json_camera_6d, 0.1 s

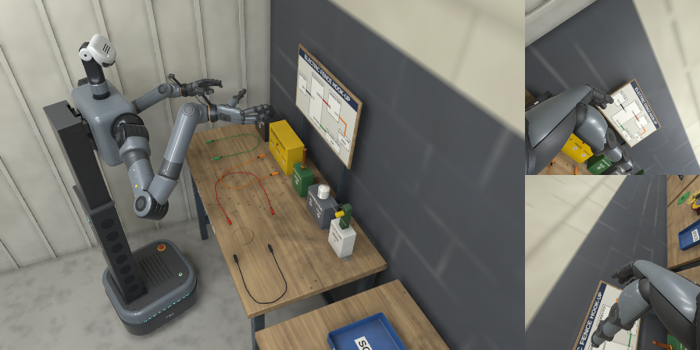R -30 -262 1449, 75 -54 38, 66 61 -44, 96, tips 17 -13 122, 29 106 124, 6 107 125, -18 107 121. L -249 -406 1940, 63 40 -67, -76 50 -42, 96, tips 17 13 122, 29 -106 123, 6 -107 125, -13 -39 72. Base. Camera 2246, -1 -74 -68
{"right": {"position": [-0.030, -0.262, 1.449], "rotation": [-0.005, -0.576, -0.817, 0.659, 0.613, -0.436], "gripper": 0.096, "thumb": [0.017, -0.013, 0.122], "index": [0.029, 0.106, 0.124], "middle": [0.006, 0.107, 0.125], "ring": [-0.018, 0.107, 0.121]}, "left": {"position": [-0.249, -0.406, 1.940], "rotation": [-0.166, -0.770, -0.616, -0.758, 0.499, -0.420], "gripper": 0.096, "thumb": [0.017, 0.013, 0.122], "index": [0.029, -0.106, 0.123], "middle": [0.006, -0.107, 0.125], "ring": [-0.013, -0.039, 0.072]}, "base": [0.000, 0.000, 0.000]}

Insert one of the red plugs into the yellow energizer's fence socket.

{"right": {"position": [-0.030, -0.262, 1.449], "rotation": [-0.005, -0.577, -0.817, 0.659, 0.612, -0.436], "gripper": 0.096, "thumb": [0.017, -0.013, 0.122], "index": [0.029, 0.106, 0.124], "middle": [0.006, 0.107, 0.125], "ring": [-0.018, 0.107, 0.121]}, "left": {"position": [-0.249, -0.406, 1.940], "rotation": [-0.167, -0.770, -0.616, -0.758, 0.500, -0.419], "gripper": 0.096, "thumb": [0.017, 0.013, 0.122], "index": [0.029, -0.106, 0.124], "middle": [0.006, -0.107, 0.125], "ring": [-0.013, -0.040, 0.067]}, "base": [0.000, 0.000, 0.000]}
